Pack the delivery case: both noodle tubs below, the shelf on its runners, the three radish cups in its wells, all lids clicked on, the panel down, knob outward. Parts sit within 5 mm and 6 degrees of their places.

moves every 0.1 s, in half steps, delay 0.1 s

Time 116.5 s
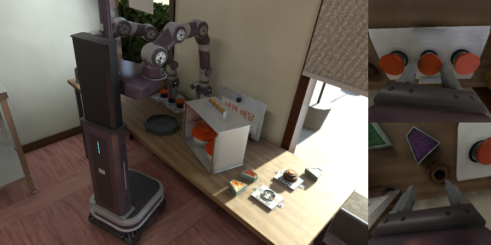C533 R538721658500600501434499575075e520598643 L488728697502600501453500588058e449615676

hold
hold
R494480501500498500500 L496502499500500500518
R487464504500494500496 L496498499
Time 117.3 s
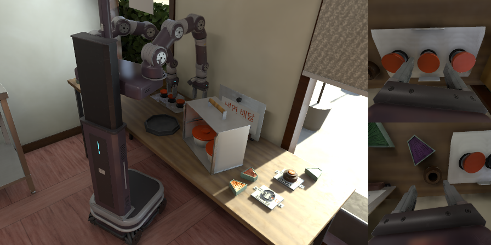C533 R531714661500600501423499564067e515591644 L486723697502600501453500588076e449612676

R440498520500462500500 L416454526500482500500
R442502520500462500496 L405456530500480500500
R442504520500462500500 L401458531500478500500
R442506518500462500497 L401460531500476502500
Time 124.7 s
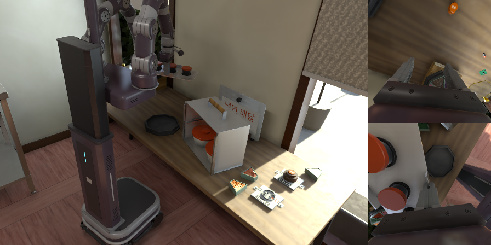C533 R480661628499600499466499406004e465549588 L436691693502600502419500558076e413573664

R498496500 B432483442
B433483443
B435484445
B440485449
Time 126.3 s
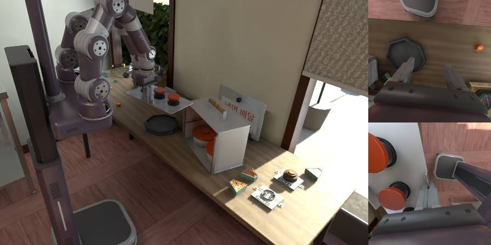C533 R461661551500600500436500423004e433549518 L442691627502600501443500582076e411573607

hold
hold
R501476496502502498500 L507484493502504498500
R506460489502506498500 L519466483503508494500
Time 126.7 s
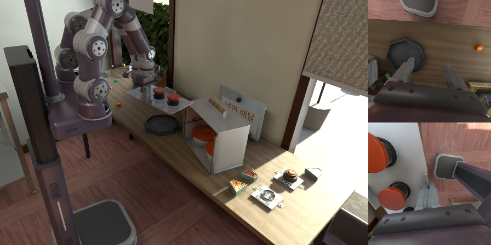C533 R461661550500600500436500423004e433549518 L442691627502600501443500582076e411574607

R524460468505516497500 L534442471505512493500
R542474447503526496500 L545426461506516491500
R548490446502528498500 L554416459506520489500
R543504455500524498500 L556414457506520487500
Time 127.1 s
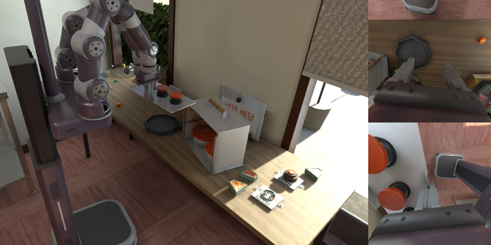C533 R465655544500600501428500431004e432546512 L448680622508600504450500587076e408567600

R537516462501522496500 L556414459506518487500
R535526462501520496500 L554414461504518487500
R536550460503520496500 L551418462504518489500
R536574458503522496500 L547426464504516489500
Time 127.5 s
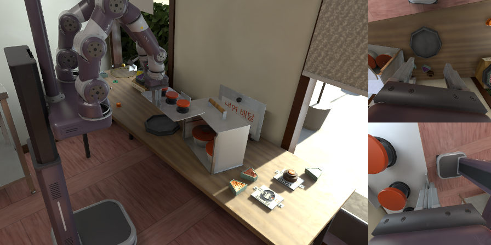C533 R474659536499600501417500444004e437548511 L460663613517598507462500593076e403558591

R531592465500518498500 L535446472502510490500
R523600476500512498500 L522464481501506494500
R511604486501508496500 L509482494
R506604491
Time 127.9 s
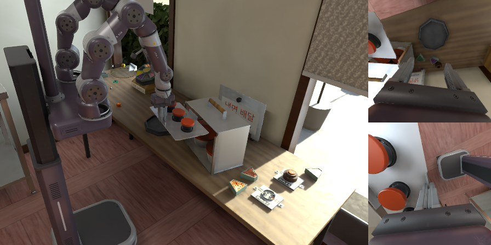C533 R481677528498600501411498455004e454558515 L467651607524597508470500595076e400555587

R501600494501502494500
R498592498
R496568499
R498540500503500496500
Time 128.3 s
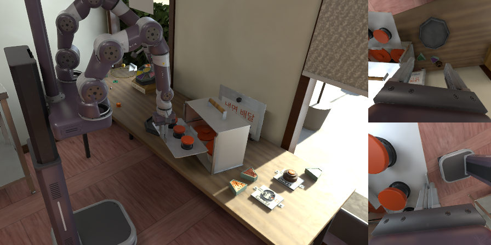C533 R482699527498600500409498458004e468574520 L468650607524597508471500596076e400555587

R498516502
L496498499
hold
hold
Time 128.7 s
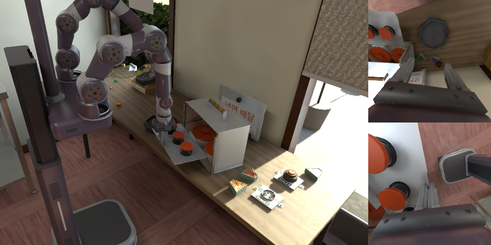C533 R482706527498600501409499458004e470580521 L468650607524597508470500596076e400555586

hold
R500494500501500496500
hold
hold
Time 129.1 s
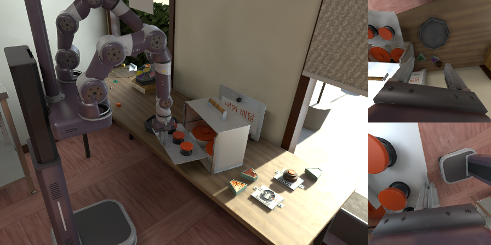C533 R482706527499600501409499458004e470580521 L468650607524597508470500596076e400555587

hold
R513492506501500494500 L496498501
R526492513502500490500
R534492516
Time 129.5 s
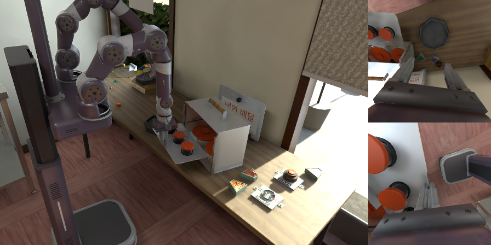C533 R483705528500600501409500458004e471580521 L468650607524597508470500596076e400555587

R533494518
R533494518501500494500
R534494516
R534494516
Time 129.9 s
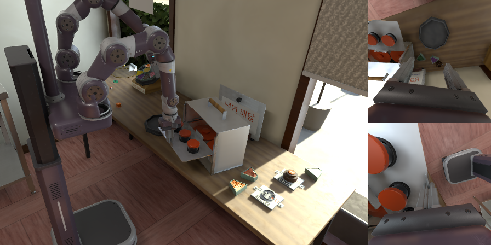C533 R491705531502600500409502458004e472581523 L468650607524597508470500596076e400555587

R534496516
R539496519
R543496522
R548494525
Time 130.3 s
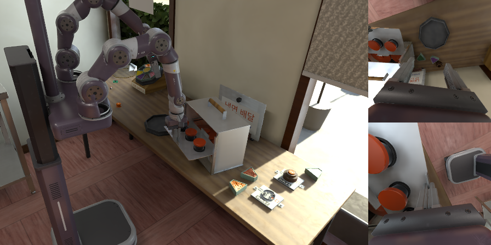C533 R498706534502600500409502458004e474583524 L468650607524597508470500596076e400555587

R547494523
R539496519 L496498499
R526498513
R513496506
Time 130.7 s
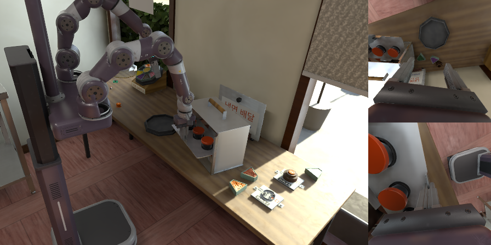C533 R507706539502600501409502458004e477586525 L468650607524597508470500596076e400555587

hold
hold
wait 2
R498498502500500500525
hold
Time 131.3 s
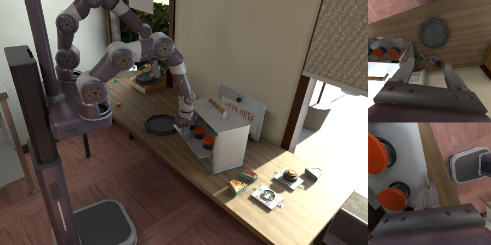C533 R509706539502600501409503458004e477587525 L468650607524597508470500596076e400555587

hold
hold
R500500500
R511500506
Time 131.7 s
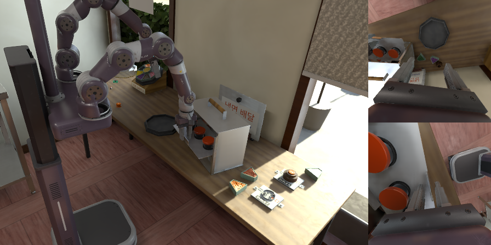C533 R509706539502600501409502458029e478587525 L468650607524597508470500596076e400555587

R520500512
R524498512506500491500
R522496512512500480500
R524494512515500470500
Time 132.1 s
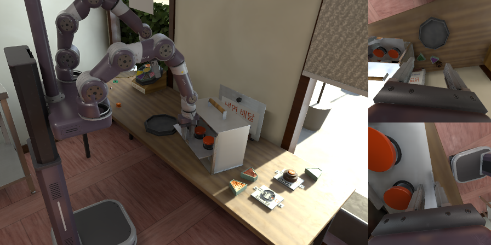C533 R512706541504600502410505458029e478589525 L468650607524597508470500596076e400555587

R526494513516500466500
R526494513517500464500
R526494513517500464500
R526494513516500466500
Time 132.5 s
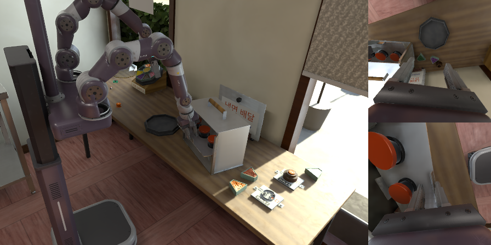C533 R518706544527596512413529460029e476587524 L468650607524597508470500596076e400555587

R526492513516500466500
R524494512517500464500
R524494512517500464500
R522494512516500466500
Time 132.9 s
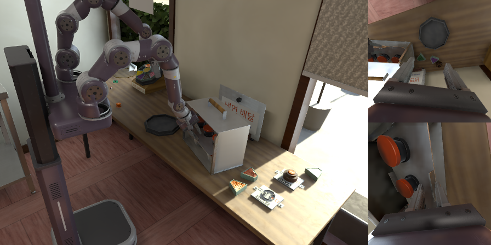C533 R524705547549584523424554464029e476590524 L468650607524597508470500596076e400555587

R520494512516500468500
R515494509512500476500
R509494504507500485500
R504496501503500492500
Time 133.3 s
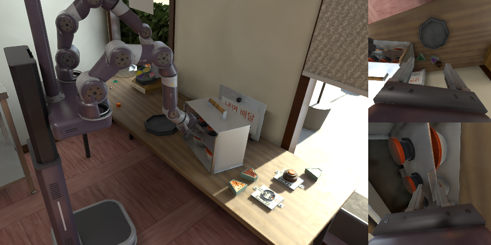C533 R528704549565569531437572471029e477596525 L468650607524597508470500596076e400555587

hold
hold
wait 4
R500498502
hold
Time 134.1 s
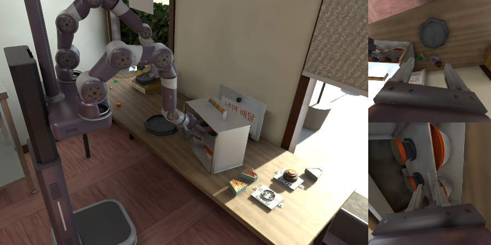C533 R529704549568567532440575472029e477598525 L468650607524597508470500596076e400555587

hold
hold
R500498502
R502498502
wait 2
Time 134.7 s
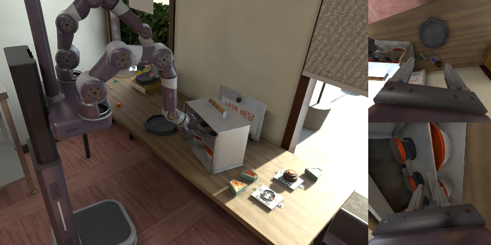C533 R529704550568567532440575472029e477598525 L468650607524597508470500596076e400555587

hold
R485486493
R470472487500500500508
R457458480
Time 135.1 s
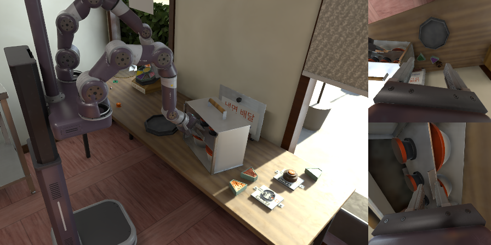C533 R528702549568566532440575472029e477597525 L468650607524597508470500596076e400555587

R449452477500500500512
R455454480
R464462483500500500508
R476456488
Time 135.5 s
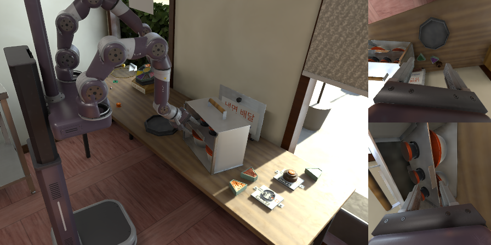C533 R519693545568566532440575472056e472587523 L467650607524597508470500596076e400555587

R483444493
R488444500502502502500
R489452506505504509500
R487462514507510518500
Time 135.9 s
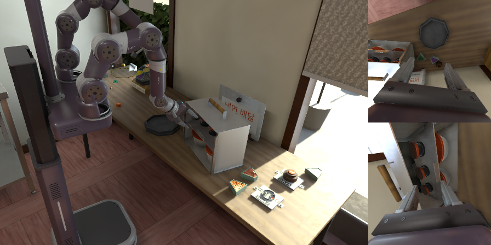C533 R515683544567567532438574473056e466577520 L468650607524597508470500596076e400555587

R486468524512514526500
R483476527511518530500
R483482527511518530500
R481486529509520530500
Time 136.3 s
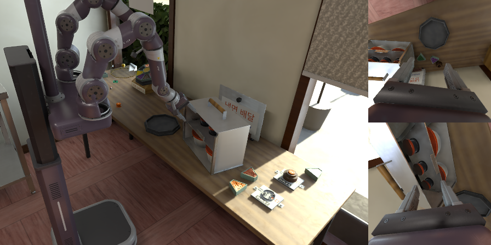C533 R513677548557576530424563486056e460568520 L468650607524597508470500596076e400555587

R481488529509520530500
R481488527507522530500
R481490527507522530500
R483490527503524529500
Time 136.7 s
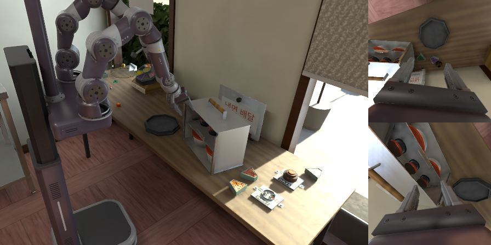C533 R509675554544585527411546502056e457564521 L468650607524597508470500596076e400555587

R481490525501526529500e488500508 Le502498500
R479488529501526529500e492500513
R478488531501526527500e501496518 Le504498501
R480488531497526526500
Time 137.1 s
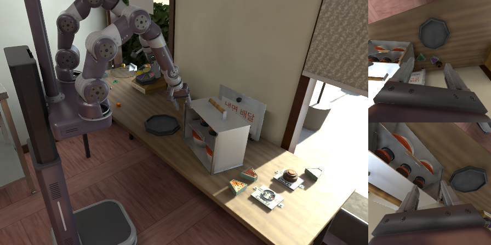C533 R506673560530593522406526520056e455563523 L468650607524597508470500596076e400554587

R479490529495526526500
R481490527494528523500
R481488527494528523500
R481488525492530523500
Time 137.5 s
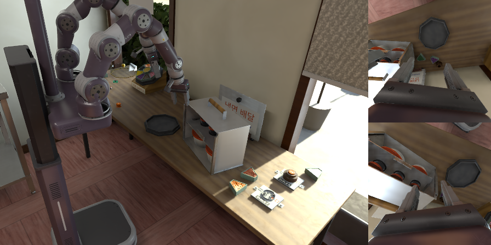C533 R502671566517598514408511538056e455563528 L468650607524597508470500596076e400554587

R479488525490530521500
R482488523489528518500
R484488523489526516500
R487492518492520513500
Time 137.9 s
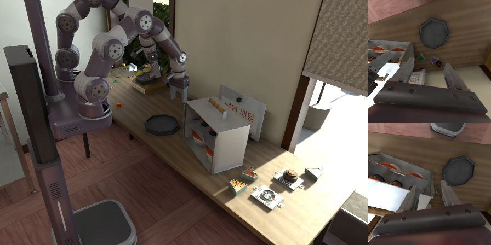C533 R498669571504600504417501556056e456566533 L468650607524597508470500596076e400554587

R490494510495512507500
hold
hold
hold
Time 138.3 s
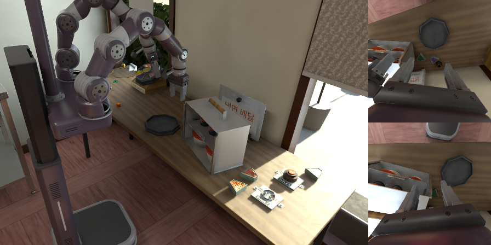C533 R497668574500600501422499562056e457567536 L468650607524597508470500596076e400554587

hold
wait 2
R498500498
hold
R498498498
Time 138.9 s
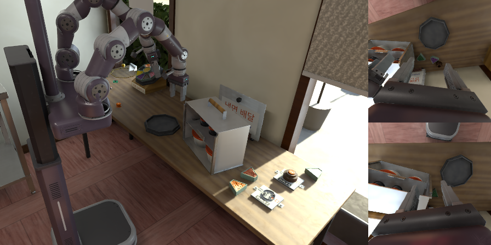C533 R497668573500600501422499562056e457568536 L468650607524597508470500596076e400554587

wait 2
B505500500
B514500500
B524501500
B533501500
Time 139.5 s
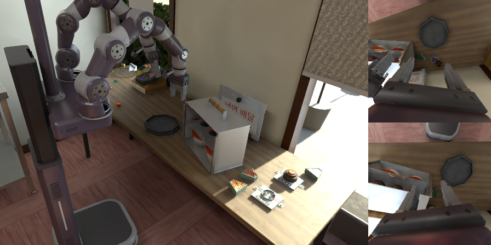C533 R498667574500600501422500562056e459568537 L469650608525597508471500596076e402554588

B542501500
B550501500
B556502500
B560502500
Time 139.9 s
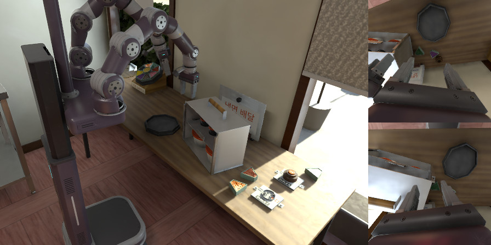C533 R512668583500600501422499562056e473568546 L483650617524597508470500596076e416554597

B563502500
B564502500
B564502500
B561502500
